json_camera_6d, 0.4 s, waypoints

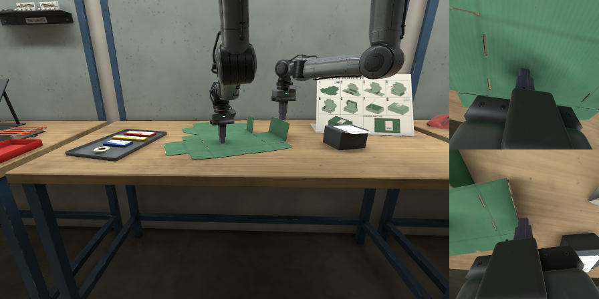R 262 -148 1067, 2 94 34, 96 -12 27, 0. L -10 -41 1018, 2 94 34, 96 -11 26, 0. Base. Camera 323, -2 -94 -34
{"right": {"position": [0.262, -0.148, 1.067], "rotation": [-0.292, -0.323, 0.900, 0.956, -0.120, 0.267], "gripper": 0.000}, "left": {"position": [-0.010, -0.041, 1.018], "rotation": [-0.287, -0.321, 0.902, 0.958, -0.114, 0.264], "gripper": 0.000}, "base": [0.000, 0.000, 0.000]}

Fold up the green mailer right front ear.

{"right": {"position": [0.303, -0.124, 1.087], "rotation": [-0.284, -0.318, 0.904, 0.959, -0.110, 0.263], "gripper": 0.000}, "left": {"position": [-0.010, -0.033, 1.019], "rotation": [-0.287, -0.323, 0.902, 0.958, -0.114, 0.264], "gripper": 0.000}, "base": [0.000, 0.000, 0.000]}
